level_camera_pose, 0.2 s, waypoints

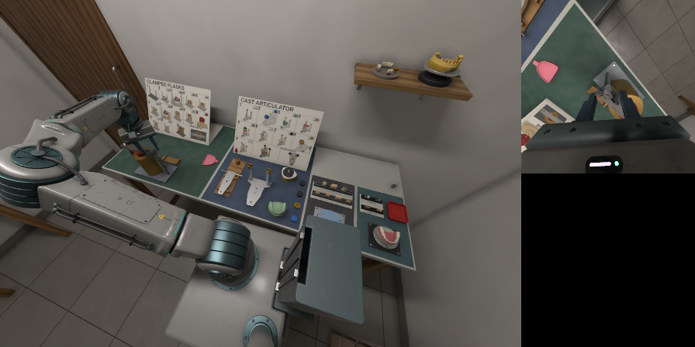R -479 545 531, -1 100 0, -83 -1 -56, 42. Base. Head -74 54. Camera 733, 0 80 59, 100 0 0
R380636383499600500417499444042 B500500500 E500500

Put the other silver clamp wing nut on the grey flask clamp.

R382630383
